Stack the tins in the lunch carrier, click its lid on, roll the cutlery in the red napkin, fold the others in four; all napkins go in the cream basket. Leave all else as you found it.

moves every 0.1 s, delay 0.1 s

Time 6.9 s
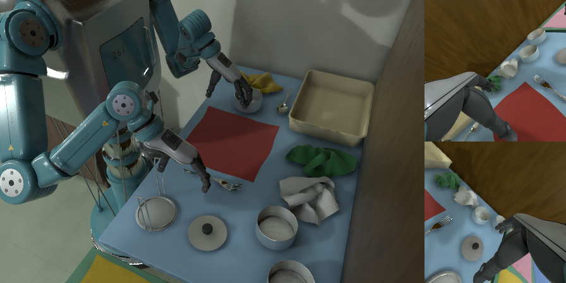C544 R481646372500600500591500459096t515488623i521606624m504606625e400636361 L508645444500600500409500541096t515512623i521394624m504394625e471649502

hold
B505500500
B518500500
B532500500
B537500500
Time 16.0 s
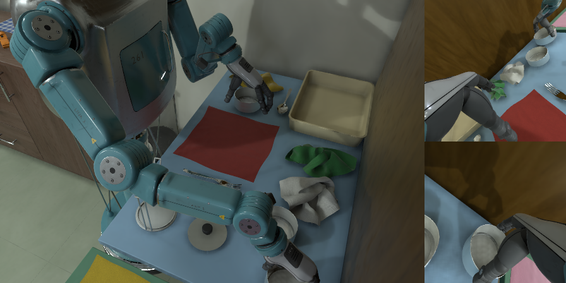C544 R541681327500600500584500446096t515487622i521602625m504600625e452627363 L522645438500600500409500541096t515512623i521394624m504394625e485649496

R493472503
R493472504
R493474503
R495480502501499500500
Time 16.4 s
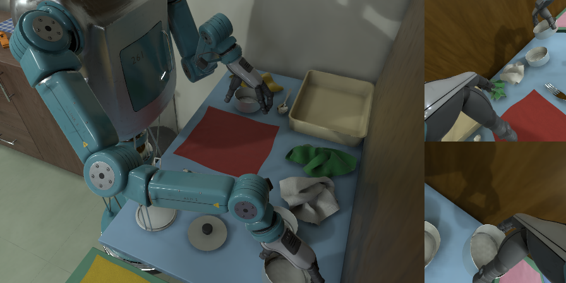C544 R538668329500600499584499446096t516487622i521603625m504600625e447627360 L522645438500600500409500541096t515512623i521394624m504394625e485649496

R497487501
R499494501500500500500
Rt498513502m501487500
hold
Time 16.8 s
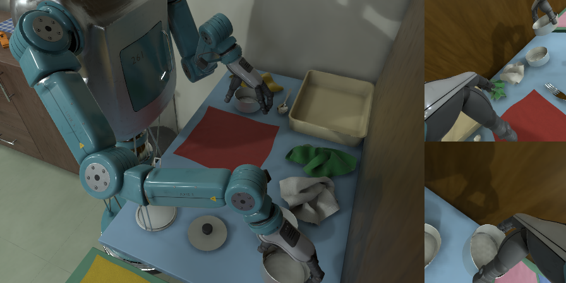C544 R537665329500600500585500447096t515487622i521603625m504600625e446627359 L522645438500600500409500541096t515512623i521394624m504394625e485649496

hold
hold
B498501500
B496502500
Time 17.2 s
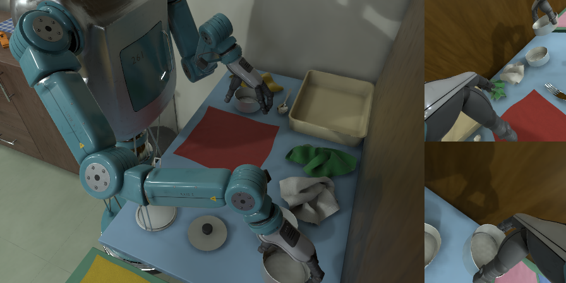C544 R537665329500600500585500447096t516487623i521603625m504600625e446627359 L522645438500600500409500541096t515512623i521394624m504394625e485649496

R499499500 B495503500
B494504500
Rt498511501i499487503 B493505500
B492505500
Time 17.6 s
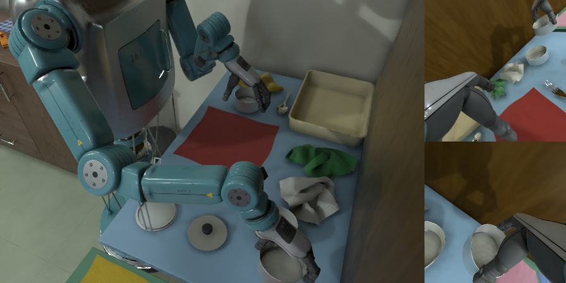C544 R535665331500600500585500447096t515487623i521603625m504600625e445627361 L520645440500600500409500541096t515512623i521394624m504394625e483649498

B492505500
B492505500
B493505500
B493505500
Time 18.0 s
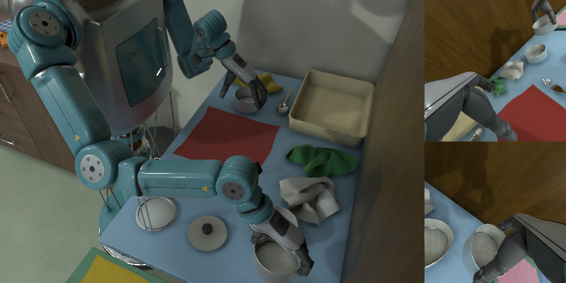C544 R533665335500600500585500447096t516489622i521603625m504600625e443627364 L518645444500600500409500541096t515512623i521394624m504394625e481649502

Rt497509501i500486503m501486500 B494504500
B495503500
B497502500
hold
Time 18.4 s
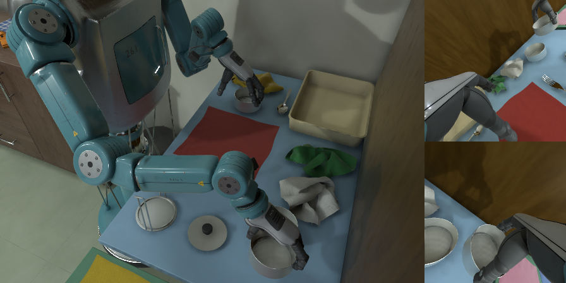C544 R531665337500600500585500447096t515488622i522602625m505600625e441627367 L516645447500600500409500541096t515512623i521394624m504394625e479649504

hold
hold
hold
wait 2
Rt500510502m500487500
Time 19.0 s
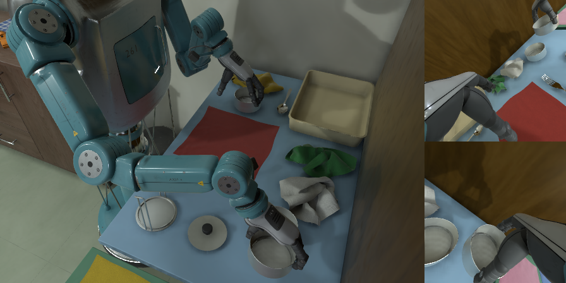C544 R532665337500600500585500447096t514487622i522601625m505599625e441627367 L516645447500600500409500541096t515512623i521394624m504394625e479649505

hold
hold
Ri498489502m500488500
hold
hold
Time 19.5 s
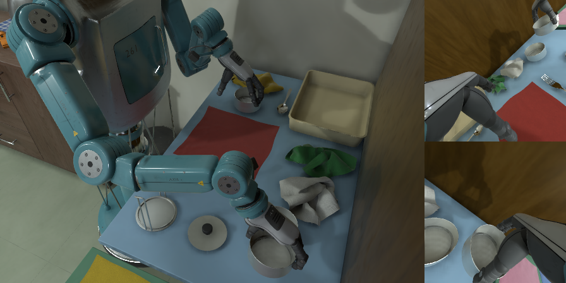C544 R532665337500600500585500447096t515487622i521601626m505599626e441627367 L516645447500600500409500541096t515512623i521394624m504394625e479649505

hold
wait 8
B499500500
B497500500
Rt498511502i500490502 B495499500
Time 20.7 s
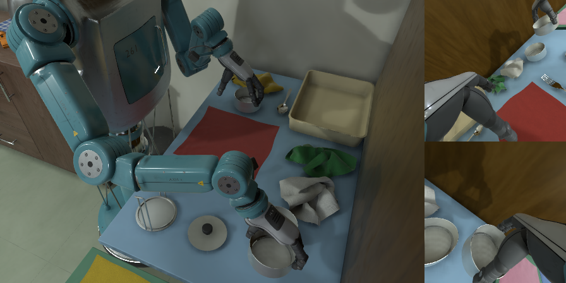C544 R531665337500600500585500447096t515487622i520601625m504599626e440627368 L516645447500600500409500541096t515512623i521394624m504394625e479649505

B493499500
B492499500
B491499500
B490498500
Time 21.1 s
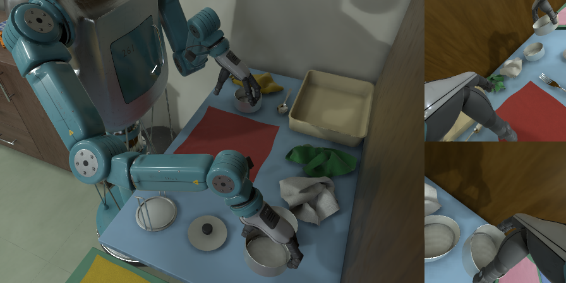C544 R529665338500600500585500447096t515487622i521601625m504599626e438627368 L513645447500600500409500541096t515512623i521394624m504394625e476649506

B490498500
B491499500
B492499500
B494499500
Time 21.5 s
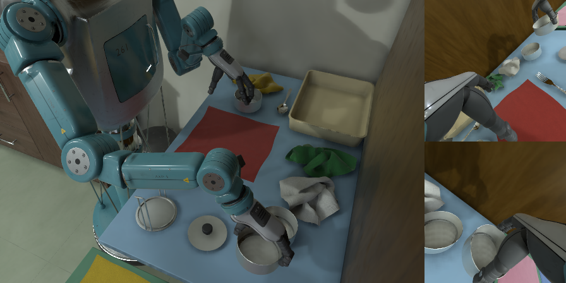C544 R524665339500600500585500447096t515487622i521601625m504599626e434627369 L509645449500600500409500541096t515512623i521394624m504394625e472649507

B495499500
B497500500
hold
hold
